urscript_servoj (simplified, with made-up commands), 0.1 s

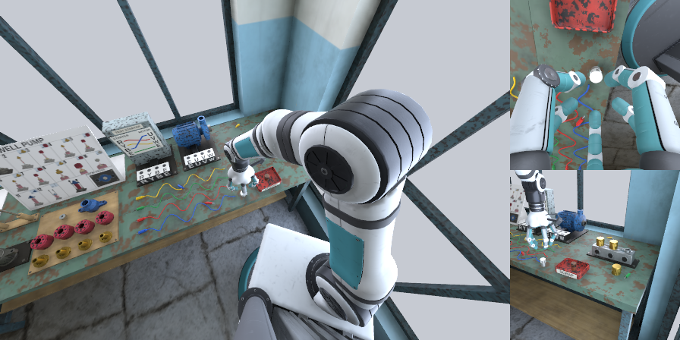R joints -55 22 119 -1 39 -119, 324 369 117, 0 -1 -100, -99 11 -1, 50, tips 0 -33 146, 31 -10 146, 19 26 146, -19 27 147, -31 -10 147. Torso joints 630. Base. Head 18 58. Camera 6 210 811, 50 16 -85, 31 -95 0
servoj([-0.9516, 0.3823, 2.0805, -0.0116, 0.6799, -2.0719])
rq_move(175)
set_thumb([0.000, -0.033, 0.146])
set_index([0.031, -0.010, 0.146])
set_middle([0.019, 0.026, 0.146])
set_ring([-0.019, 0.027, 0.147])
set_little([-0.031, -0.010, 0.147])
set_torso([0.630])
set_base([0.000, 0.000, 0.0000])
set_head([0.3122, 1.0176])

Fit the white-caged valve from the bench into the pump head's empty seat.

servoj([-0.9880, 0.3792, 2.0857, 0.0021, 0.6736, -2.0701])
set_ring([-0.020, 0.027, 0.147])
set_base([0.000, 0.000, 0.0001])
set_head([0.3109, 1.0149])
